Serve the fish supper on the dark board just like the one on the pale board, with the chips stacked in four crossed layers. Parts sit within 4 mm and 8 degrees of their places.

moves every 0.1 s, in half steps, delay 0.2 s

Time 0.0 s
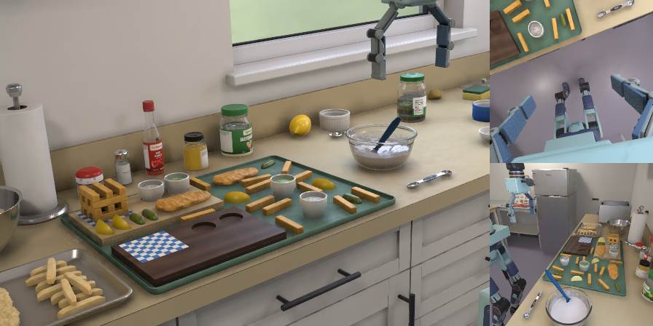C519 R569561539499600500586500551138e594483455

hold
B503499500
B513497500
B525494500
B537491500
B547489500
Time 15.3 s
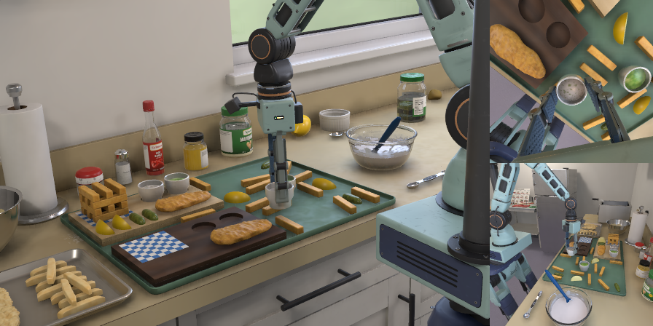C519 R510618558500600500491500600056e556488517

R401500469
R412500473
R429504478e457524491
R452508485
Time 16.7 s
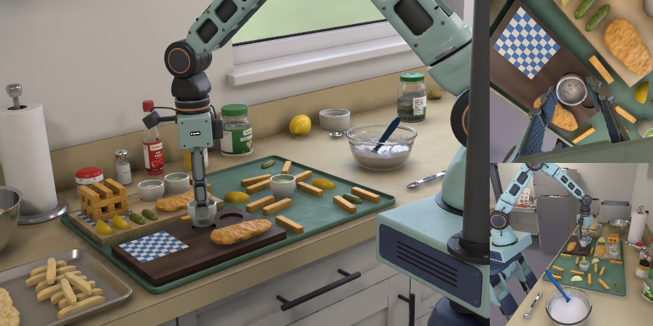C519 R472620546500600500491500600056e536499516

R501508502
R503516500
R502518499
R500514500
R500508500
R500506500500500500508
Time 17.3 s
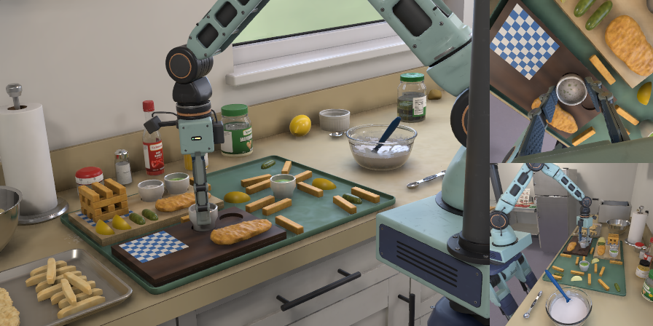C519 R472623546500600500491500600056e535500516

hold
hold
hold
R500496500500500500506
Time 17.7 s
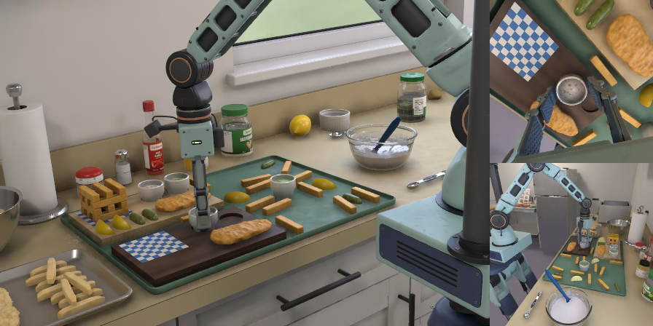C519 R472624546500600500491500600063e535500517

R500482500
R502466503
R514452514
R529448533
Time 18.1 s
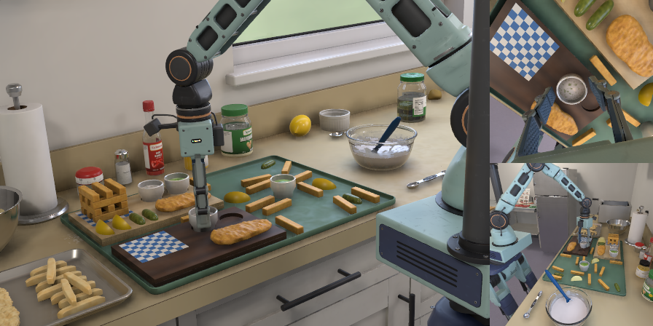C519 R472623546500600500491500600070e535499516

R549466555
R566488573
R571498579
R572498581
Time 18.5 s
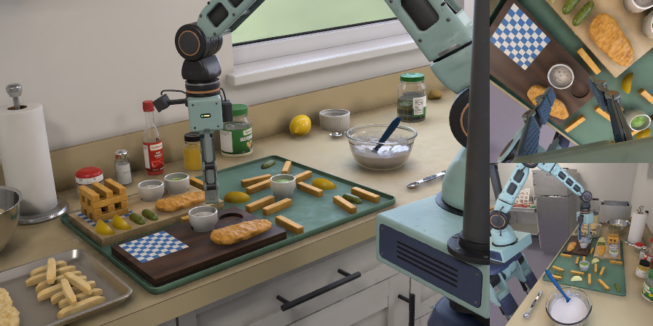C519 R478613553499600500491500600070e543495517

R572500578
R572502578
R571502579
R569504578
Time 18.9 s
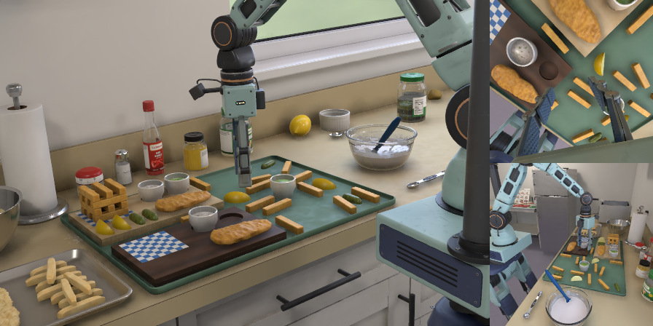C519 R494613571499600500491500600070e550493524

R561512567
R547520552
R529524533
R515522516
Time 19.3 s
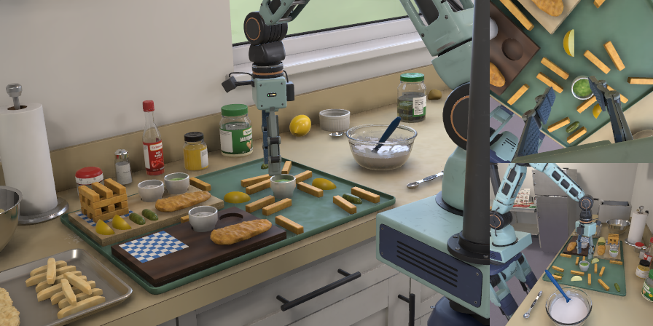C519 R509614587499600500491500600070e554494531

R507514505
R501504502
hold
hold
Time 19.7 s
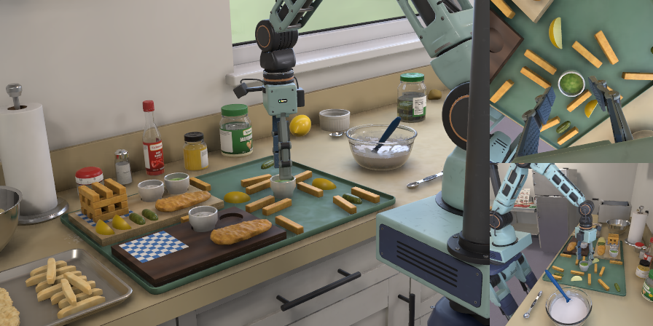C519 R513619592500600500491500600070e554496535

hold
R497516500
R497532500
R499536498e483514508
R500526500
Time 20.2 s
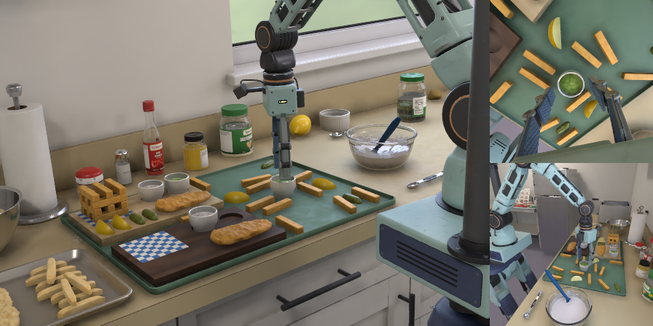C519 R513620592500600500491500600070e554497535

R500516500
R500508500
hold
hold
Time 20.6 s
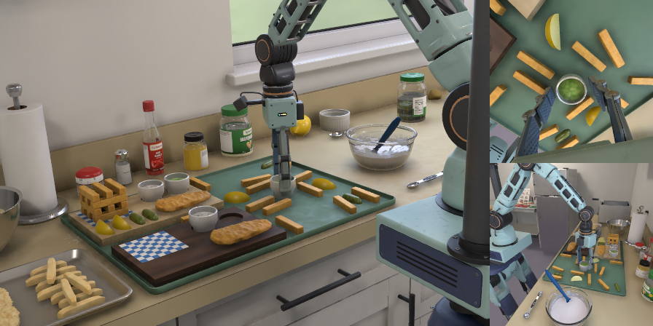C519 R513626592500600500491500600070e551499537

R500500500500500500484
hold
hold
hold
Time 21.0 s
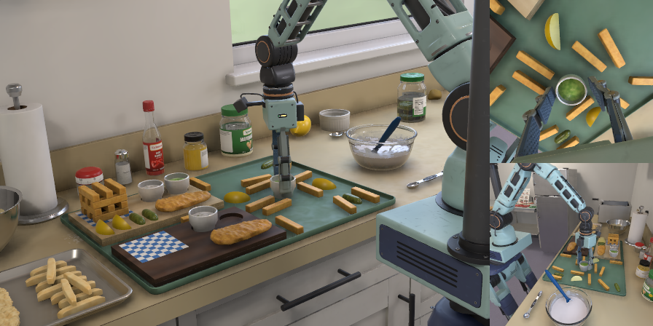C519 R513626592500600500491500600065e551499537

R500498500
R500486500500500500497
R498472497
R485464481500500500496
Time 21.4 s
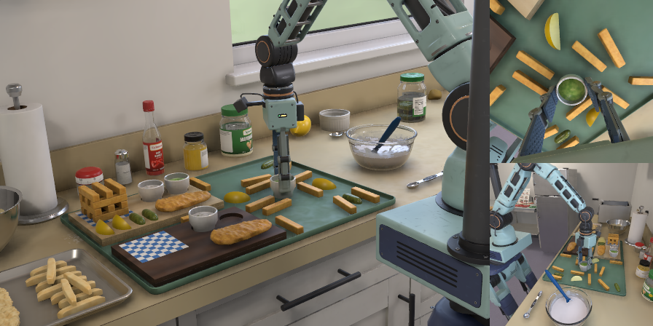C519 R513626592500600500491500600054e551499537

R472464461500500500509
R457476442
R447490430
R441498426
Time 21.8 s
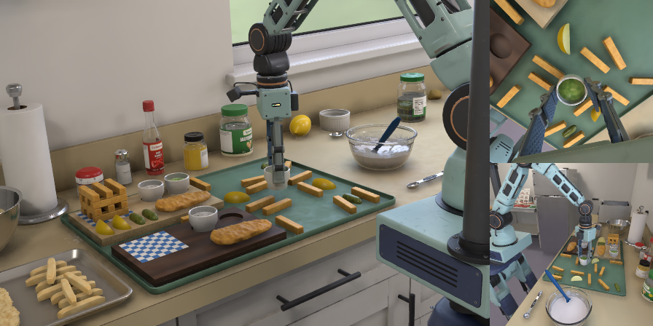C519 R510619588500600500491500600054e553496532

R440498425
R443500425
R447500430
R454502439
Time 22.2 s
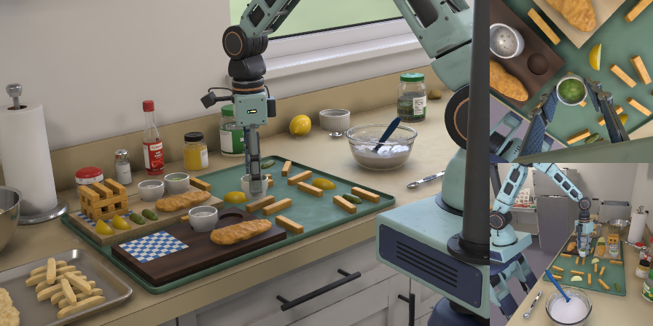C519 R496618570500600500491500600054e549494525

R461504451
R475508469
R485510481
R494506492
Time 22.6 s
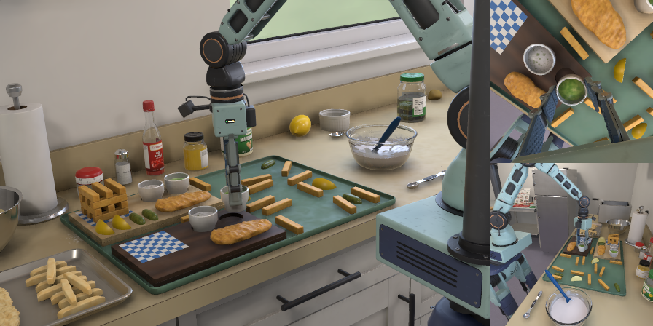C519 R486619557500600500491500600054e545494520

hold
hold
hold
R500510500
R500518500
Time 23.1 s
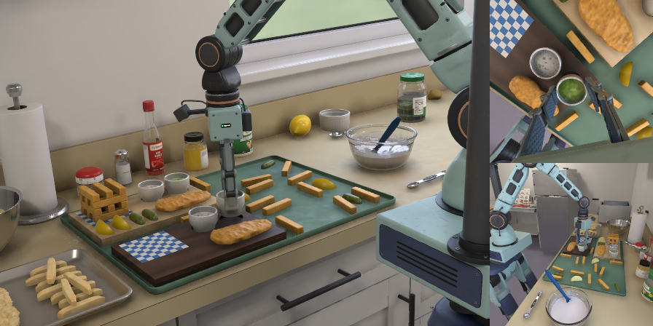C519 R485620556500600500491500600054e544495519

R500518500
R500512500
R500508500
R500506500500500500510
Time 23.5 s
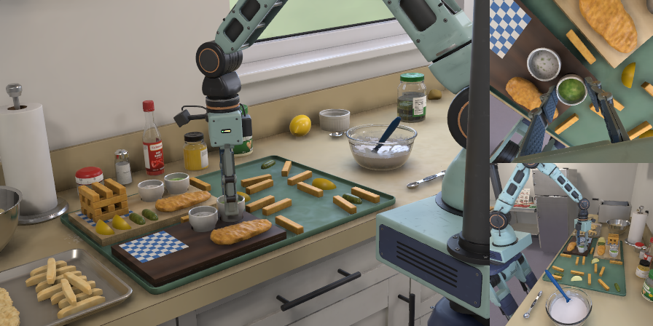C519 R485623556500600500491500600054e542496520

hold
hold
hold
R500496500
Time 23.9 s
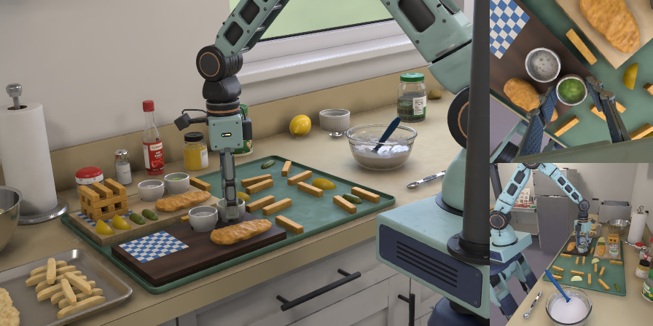C519 R485624556500600500491500600064e542497521

R500482500
R498462501
R500442510500502500500
R507434525500506500497
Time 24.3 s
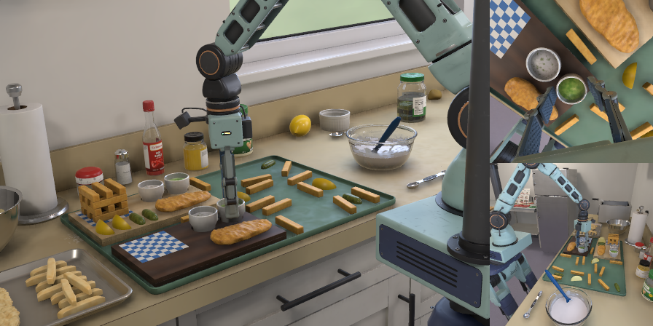C519 R485623556500600500491500600065e542496520

R515454560500514500500
R521478591500520500500
R522496605500524500500e489520537
R525500608500524500500e485526542
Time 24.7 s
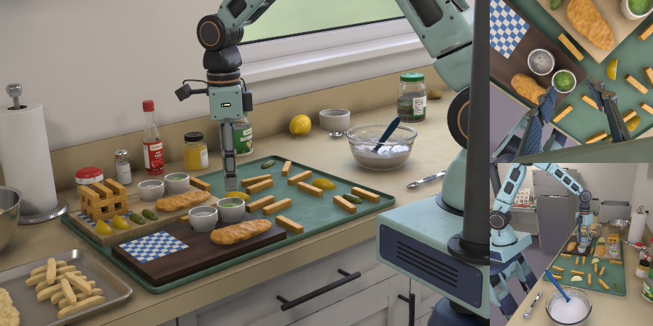C519 R487610562499600500497500600062e547493520

R525500605500524500500
R526500607500524500500
R525500608502526499500
R523500607503524500500
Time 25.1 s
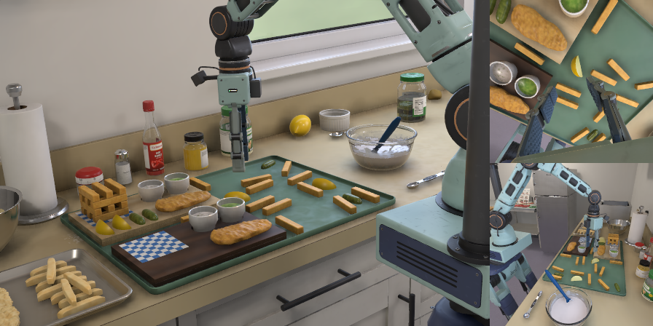C519 R492610585500600500514501599062e545498529

R526502607503524500500
R528502606501524502500
R525506605501524502500
R525512605502524499500
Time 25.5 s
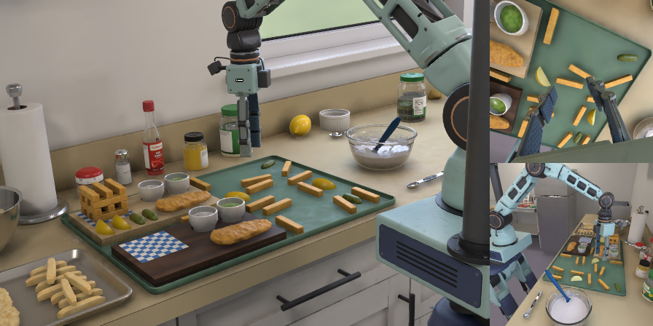C519 R497610609500600500533500594062e543507542

R523524599502524499500
R521536593501522502500
R517548573501516502500
R511554550503510500500
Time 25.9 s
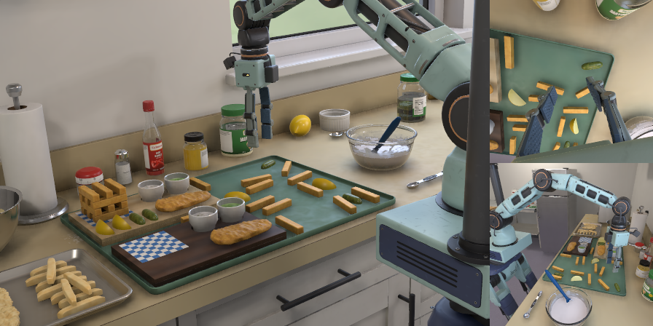C519 R502612629500600499548500588062e543523557

R503546526503506500500
R499532511
R500516503
hold
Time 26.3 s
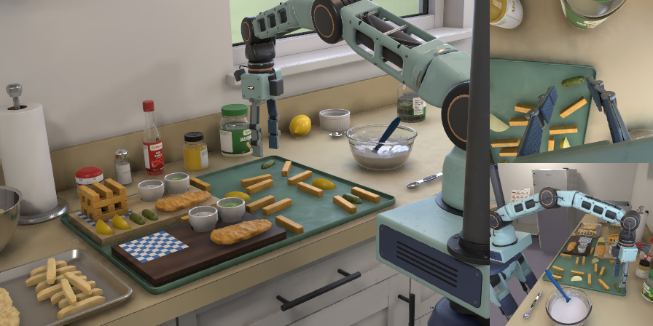C519 R506623644500600499557500582062e544539566

R500500500
hold
R500502500
R500512500
